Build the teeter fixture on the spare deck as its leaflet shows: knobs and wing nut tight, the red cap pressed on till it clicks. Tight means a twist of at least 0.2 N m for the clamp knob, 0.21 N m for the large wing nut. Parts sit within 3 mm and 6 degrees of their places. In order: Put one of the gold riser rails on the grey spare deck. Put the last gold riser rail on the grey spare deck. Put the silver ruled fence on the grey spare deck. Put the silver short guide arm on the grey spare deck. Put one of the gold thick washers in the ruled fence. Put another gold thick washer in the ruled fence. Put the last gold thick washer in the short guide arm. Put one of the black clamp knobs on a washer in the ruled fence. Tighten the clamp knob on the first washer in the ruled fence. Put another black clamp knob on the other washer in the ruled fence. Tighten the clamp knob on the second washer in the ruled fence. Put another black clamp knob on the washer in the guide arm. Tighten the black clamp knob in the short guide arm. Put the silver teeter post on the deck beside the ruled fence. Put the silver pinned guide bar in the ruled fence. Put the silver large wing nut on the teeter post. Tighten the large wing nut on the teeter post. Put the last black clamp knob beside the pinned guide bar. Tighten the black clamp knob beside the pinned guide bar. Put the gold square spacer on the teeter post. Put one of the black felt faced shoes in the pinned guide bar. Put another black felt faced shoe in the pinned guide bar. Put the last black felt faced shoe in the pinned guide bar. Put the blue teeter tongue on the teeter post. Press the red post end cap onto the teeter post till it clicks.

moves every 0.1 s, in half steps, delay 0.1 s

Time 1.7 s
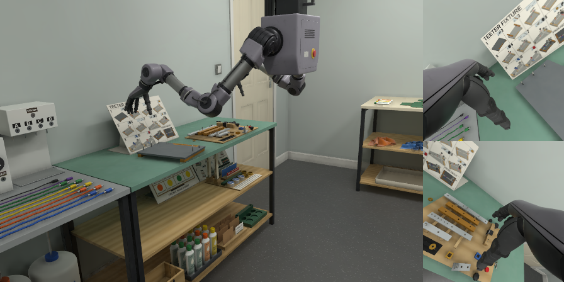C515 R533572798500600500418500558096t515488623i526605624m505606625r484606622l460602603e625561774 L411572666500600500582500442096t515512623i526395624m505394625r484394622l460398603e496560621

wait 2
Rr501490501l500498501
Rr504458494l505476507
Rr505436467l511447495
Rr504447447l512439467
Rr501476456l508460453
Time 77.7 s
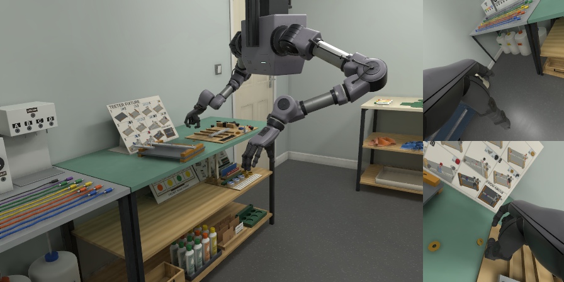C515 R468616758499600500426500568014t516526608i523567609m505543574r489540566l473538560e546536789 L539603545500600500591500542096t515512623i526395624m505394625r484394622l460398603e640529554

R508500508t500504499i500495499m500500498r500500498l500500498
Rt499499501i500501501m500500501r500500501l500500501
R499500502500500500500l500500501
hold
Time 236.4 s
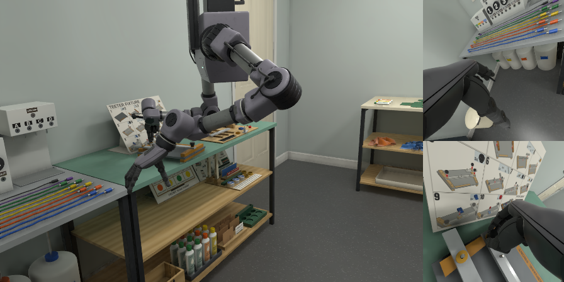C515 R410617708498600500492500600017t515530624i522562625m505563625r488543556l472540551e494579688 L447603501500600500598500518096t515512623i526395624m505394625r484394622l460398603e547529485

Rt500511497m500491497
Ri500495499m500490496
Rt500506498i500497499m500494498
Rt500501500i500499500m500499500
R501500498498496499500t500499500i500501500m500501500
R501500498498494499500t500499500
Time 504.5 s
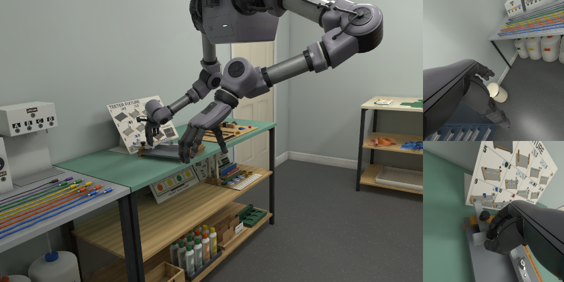C515 R414617687501600500455500589027t515525624i522567625m505568625r489541561l473538555e498535674 L493566464500600500591500541096t515512623i526395624m505394625r484394622l460398603e594493472

R501498498499388502500r500499504
R503498499497396501500
R503498499497412501500
R501498498497422501500l500500501
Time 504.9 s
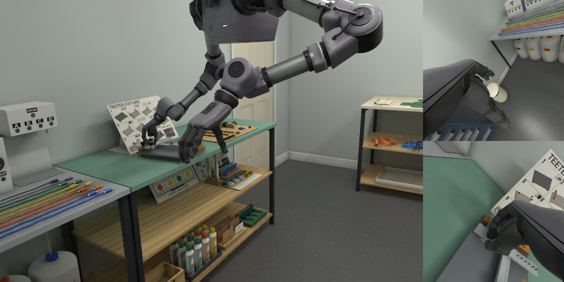C515 R415617687501600501405501532027t515525624i522568625m505567625r489540565l473537559e505525688 L493566464500600500591500541096t515512623i526395624m505394625r484394622l460398603e594493472

R498498499497432501500
R499498502499444502500
R501500503500454500500
R500500500500456500500
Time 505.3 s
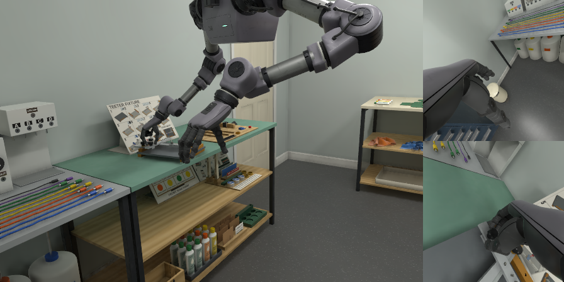C515 R415617687500600500401500486028t515525624i522568625m505568625r489540566l473537560e503519694 L493566464500600500591500541096t515512623i526395624m505394625r484394622l460398603e594493472

R500498500500456500500
R502500501501458498500
R502500501501456498500
R500500500499456497500
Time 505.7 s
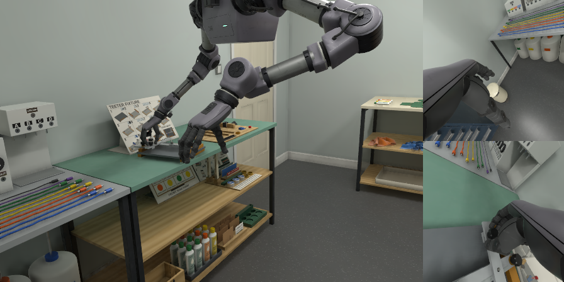C515 R415617687500600501411500455028t515525624i522568625m505568625r489540566l473537560e496513700 L493566464500600500591500541096t515512623i526395624m505394625r484394622l460398603e594493472

R500498500499456497500
R501498498498456499500
R503498499498446499500
R500498500499422497500
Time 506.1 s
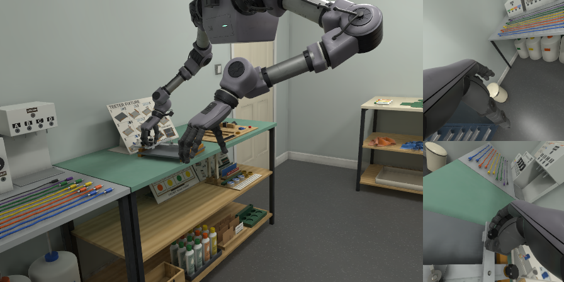C515 R415617687499600501430500428028t515525624i522568625m505568625r489540566l473537560e486509703 L493566464500600500591500541096t515512623i526395624m505394625r484394622l460398603e594493472

R499500502501400498500
R500500500499390497500
R502500501499390497500
R502500501502390496500
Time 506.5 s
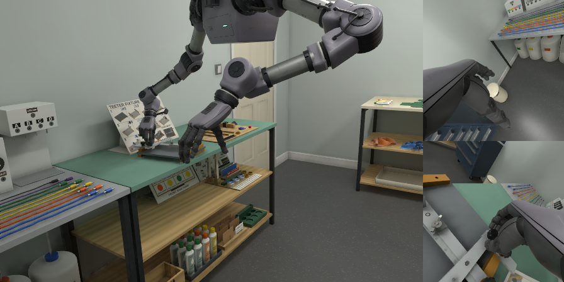C515 R415617687499600500496500400028t515525624i522568625m505568625r489540566l473537560e474515695 L493566464500600500591500541096t515512623i526395624m505394625r484394622l460398603e594493472

R502500501502392496500
R502500501502410496500
R502500501502434495500
R502500501504466495500
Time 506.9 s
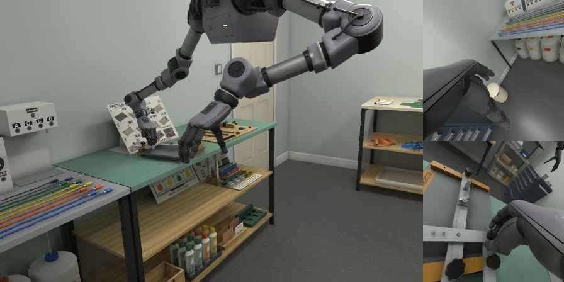C515 R415617687498600499562500422028t515525624i522568625m505568625r489540566l473537560e458522679 L493566463500600500591500541096t515512623i526395624m505394625r484394622l460398603e594493472

R501500498503488497500
hold
hold
R500500500500502500500t500502500i500499500m500498500
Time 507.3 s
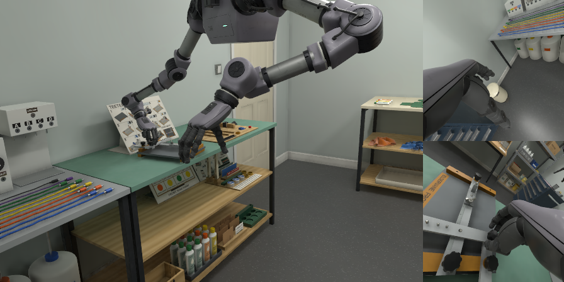C515 R415617687500600500570500429028t515525624i522568625m505568625r489540566l473537560e455523676 L493566464500600500591500541096t515512623i526395624m505394625r484394622l460398603e594493472

R500500500500504500500t500505500i500496500m500495500
R499500502500506500500i499492500
R500500500500512500500t500501500i500496500m500495500
R503500499500534500500t500499500i500496500m500499500
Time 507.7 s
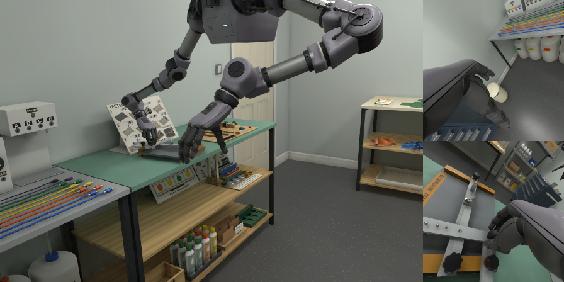C515 R415617687500600500567500426021t515528624i522563625m505565625r489540566l473537560e455523676 L493566464500600500591500541096t515512623i526395624m505394625r484394622l460398603e594493472

R502500501500562500500t501504499i500499500m500498499
R502500501500586500500t502515496i500495498m500495497r500501498l500500498
R500500500500602500500t503524493i499491497m500490496r500500497
R501498498499606502500t502523492i499490496m500488495l500500497
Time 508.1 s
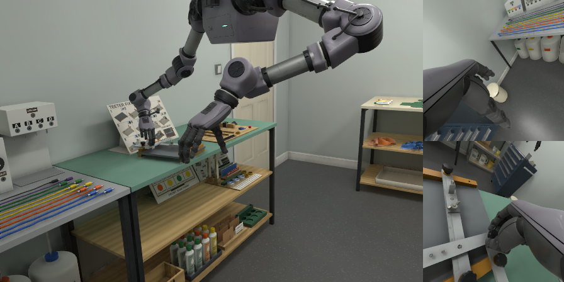C515 R415617687500600501523501403017t515531624i522562625m505564625r489540565l473537559e463520685 L493566464500600500591500541096t515512623i526395624m505394625r484394622l460398603e594493472

R499498497499606502500i499490497r500500497
R499498497497604501500i499489497m500487495r500500497l500500498
R498498499499602502500l500500498
R499498502499580502500r500500497l500500498
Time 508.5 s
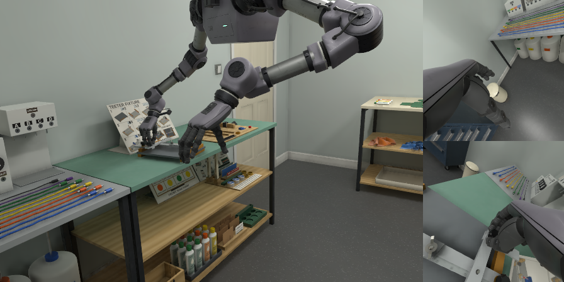C515 R416617687501600501448501414015t515532624i522561625m505564625r489540561l473537556e479512699 L493566464500600500591500541096t515512623i526395624m505394625r484394622l460398603e594493472

R499498502499558502500
R498500504501546503500t502520493i499489496r500501497l500501498
R498500504501544503500t502518494i499490496l500501498
R498498504501544503500t502519493l500501498
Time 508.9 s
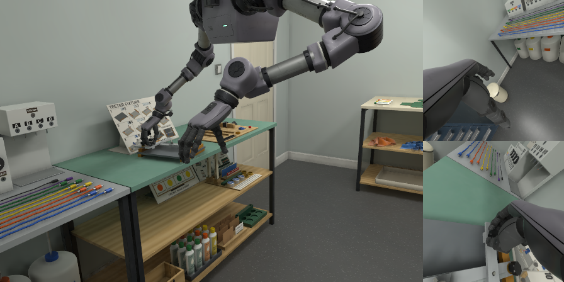C515 R415617686501600500417501445015t515532624i522561625m505564625r488541558l473538554e489509702 L493566463500600500591500541096t515512623i526395624m505394625r484394622l460398603e594493472

R498498504502544501500t502520493i499489496r500501499l500501498
R498498504502544501500
R500500504502544501500r500501499l500501499
R500500504501544503500
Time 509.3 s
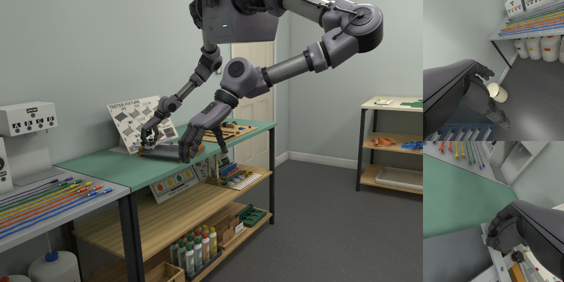C515 R415617686501600499403501474015t515532624i522561625m505564625r488542556l473539552e499515698 L493566463500600500591500541096t515512623i526395624m505394625r484394622l460398603e594493472

R500500504501546503500
R500500504502558501500
R500500504503572499500
R500500504502584501500
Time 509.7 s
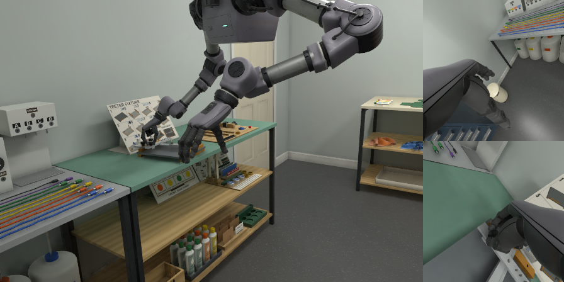C515 R415617686500600499401501513015t515532624i522561625m505564625r488542556l472539551e504520692 L493566463500600500591500541096t515512623i526395624m505394625r484394622l460398603e594493472

R499498506502594501500
R499498506503604499500
R501500507503606499500
R502498505501606498500
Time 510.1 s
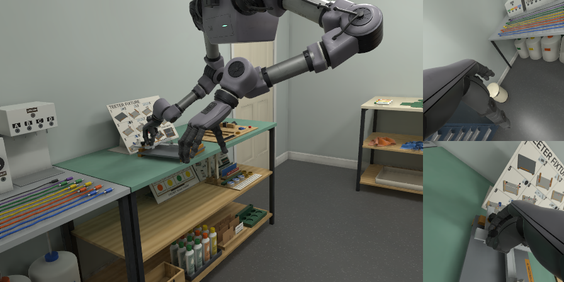C515 R414617686499600499434500575015t515532624i522561625m505564625r488542556l472539551e504529682 L493566463500600500591500541096t515512623i526395624m505394625r484394622l460398603e594493472

R504498506501608498500t501519493i499490496r500501500l500501499
R505498504502606496500t500514496i499493498m500490496
R505498504502606496500m500491496
R505498502502602496500t500517494i499492497m500489495
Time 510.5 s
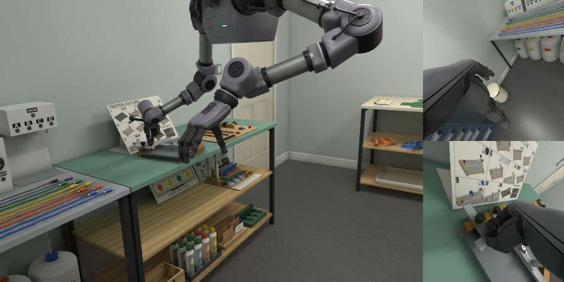C515 R413617687499600499507501600016t515531624i522561625m505564625r488543556l472540550e491537670 L493566463500600500591500541096t515512623i526395624m505394625r484394622l460398603e594493472

R505498502502586496500t501520493i499491497m500488495
R506500501499562497500t503522492
R507500499499534497500m500487494
Rt505522492
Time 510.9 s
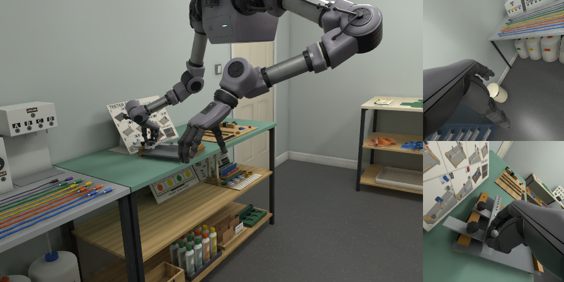C515 R413617688499600500560501580016t512531624i522560625m505564625r488543556l472540550e476538664 L493566464500600500591500541096t515512623i526395624m505394625r484394622l460398603e594493472

hold
hold
R503502499500500500500
hold
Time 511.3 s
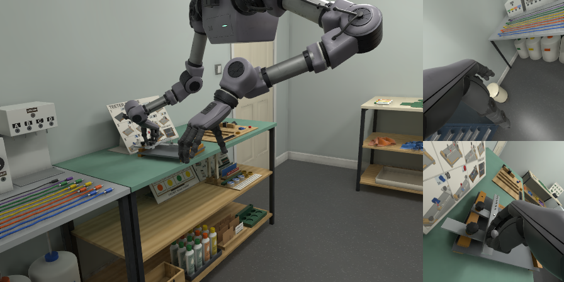C515 R413617688499600500561500579016t513531624i522560625m505564625r488543556l472540550e474537664 L493566464500600500591500541096t515512623i526395624m505394625r484394622l460398603e594493472

R503500499
hold
R501500498500500500500t506522492
hold
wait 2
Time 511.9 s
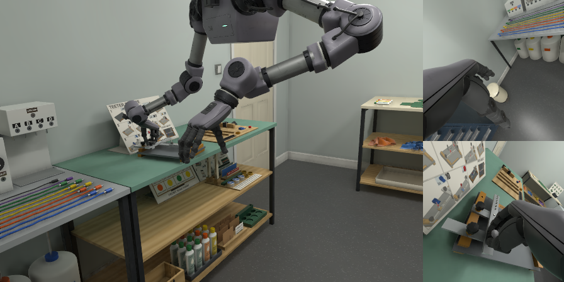C515 R413617688499600501562500579016t513531624i522560625m505564625r488543556l472540550e474537663 L493566464500600500591500541096t515512623i526395624m505394625r484394622l460398603e594493472

R500500500500500500500
hold
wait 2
Rt506520493
R505500498498498499500t503510498i500496499m500494498
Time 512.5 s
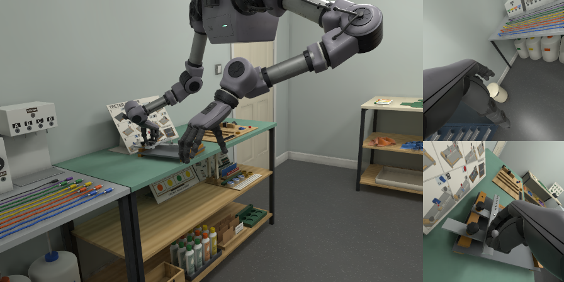C515 R413617688499600501561500579015t513531624i522560625m505564625r488543556l472540550e474537663 L493566464500600500591500541096t515512623i526395624m505394625r484394622l460398603e594493472

R509498500t499500500i500501500m500499500
R509498500498498499500t499500500m500501500
R507500499498490499500t500500499i500501500
R503502499498462499500t500501499m500502500
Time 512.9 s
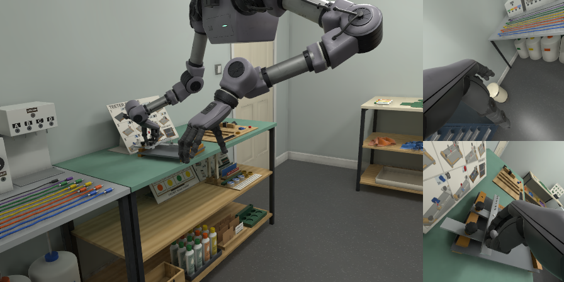C515 R414616688499600500559500580020t514528625i522562625m505565626r488543556l472540550e475537664 L493566464500600500591500541096t515512623i526395624m505394625r484394622l460398603e594493472

R503502499500432500500t500500499i500501500m500502500
R503502497500406500500t499498500i500504500m500504500
R503500497500392500500t499498500i500505500
R501498498502400501500
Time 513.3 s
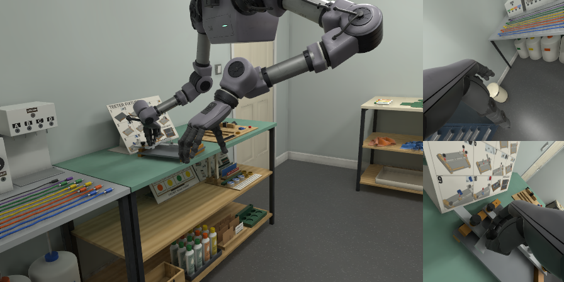C515 R415617687500600499510501599024t514526624i522565625m505568625r488543556l472540550e486538667 L493566463500600500591500541096t515512623i526395624m505394625r484394622l460398603e594493472

R498498499501420503500i500501500
R496500498499454502500t501500500i500501500r500498504l500499504
R501500498t501500500i500501500r500497506l500499505
R499498497r500498507l500499505
